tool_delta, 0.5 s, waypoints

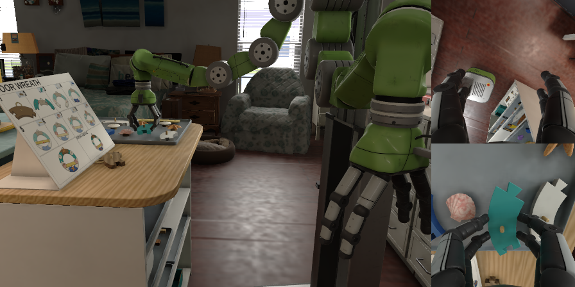R -277 309 1367, 0 100 0, 100 0 -5, 45, tips 18 -30 146, 18 31 146, -18 31 146, -18 -31 146. L 225 238 433, 0 100 0, -91 0 -42, 126, tips 18 74 147, 18 -74 147, -18 -74 147, -18 74 147. Base. Camera 359, 0 26 96, 100 -1 0

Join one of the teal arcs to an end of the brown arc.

R381525472500500448485t500510497i500485496m500485496r500515496 L501500501500500500500
